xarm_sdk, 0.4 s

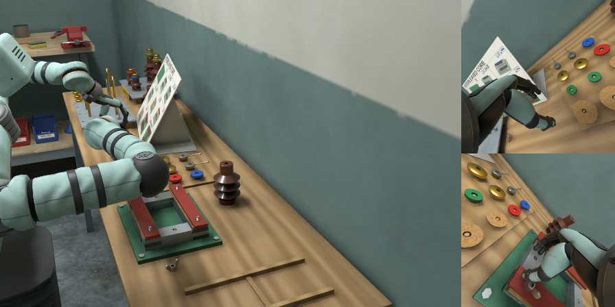R 476 64 874, 0 0 -100, 100 0 0, 42, tips 12 9 105, 18 63 105, 4 64 106. L 453 365 951, 0 0 -100, -97 -25 0, 53, tips 13 -7 104, 17 -72 105, 3 -72 105. Base. Camera 251 -1147 1493, 34 85 -40, 93 -37 -2
right.set_servo_cartesian([476.0, 64.1, 874.1, -180.0, 0.2, 90.2])
right.set_gripper_position(447)
right.move_thumb(12.1, 8.6, 104.6)
right.move_index(18.1, 63.1, 105.4)
right.move_middle(3.5, 64.0, 105.7)
left.set_servo_cartesian([452.6, 365.4, 951.0, -179.8, -0.1, -75.6])
left.set_gripper_position(554)
left.move_thumb(12.8, -6.7, 104.5)
left.move_index(17.3, -72.0, 105.3)
left.move_middle(3.1, -71.7, 105.3)
base.move(0.0, 0.0, 0.0)

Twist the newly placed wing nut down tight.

right.set_servo_cartesian([480.8, 32.3, 873.0, -180.2, 0.2, 90.1])
right.set_gripper_position(362)
right.move_thumb(13.9, 17.2, 104.0)
right.move_index(18.1, 63.2, 105.4)
right.move_middle(3.6, 64.1, 105.6)
left.set_servo_cartesian([453.1, 365.0, 950.9, -179.8, 0.0, -75.6])
left.set_gripper_position(558)
left.move_thumb(12.9, -6.5, 104.5)
left.move_index(17.3, -72.2, 105.3)
left.move_middle(3.1, -71.9, 105.4)
base.move(0.1, 0.0, 0.0)
